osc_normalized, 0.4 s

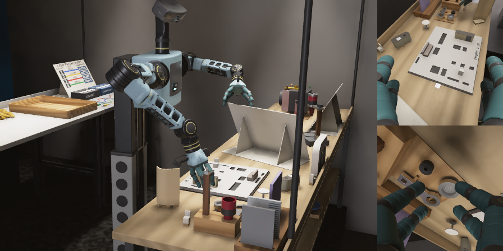R 344 -399 85, 37 -1 -93, -55 80 -23, 36, tips 18 -26 131, 19 26 131, -19 26 131, -19 -25 131. L 364 242 274, 16 -84 -53, -98 -18 0, 112, tips 19 66 131, 19 -66 131, -19 -66 131, -19 66 131. Base. Camera 679 -2048 743, -23 94 -25, 97 24 2

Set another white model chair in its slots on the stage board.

[-0.269, -0.445, -0.088, 0.253, -0.200, -0.525, 0.35, 0.000, 0.000, 0.000, 0.000, 0.000, 0.000, 0.000, 0.000, 0.000, 0.000, 0.000, 0.000, 0.000, 0.000, 0.000, 0.000, 0.000, 0.000, -1.00, 0.000, 0.000, 0.000, 0.000, 0.000, 0.000, 0.000, 0.000, 0.000, 0.000, 0.000, 0.000, 0.000, 0.000, 0.000]
